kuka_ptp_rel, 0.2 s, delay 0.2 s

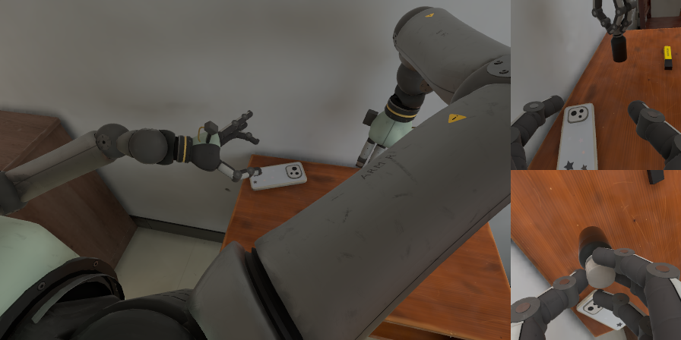R joints 112 48 -128 67 -79 30 -56, 568 -458 887, -10 12 -99, -93 33 13, 20, tips 0 -15 144, 23 6 143, 0 23 147, -23 3 142. L joints 40 22 -57 109 -32 -23 129, 521 -182 919, 35 -88 -33, -93 -28 -26, 63, tips 0 41 145, 23 -103 129, 0 -40 147, -23 -103 129. Torso joints 656. Camera 77 -314 1408, 62 18 -76, 22 -97 -5

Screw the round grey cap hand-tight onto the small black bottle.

R: PTP_REL {A1 2.08, A2 1.62, A3 2.85, A4 9.39, A5 2.70, A6 -0.96, A7 -3.90}
R: GRIP(5.1)
L: GRIP(63.2)
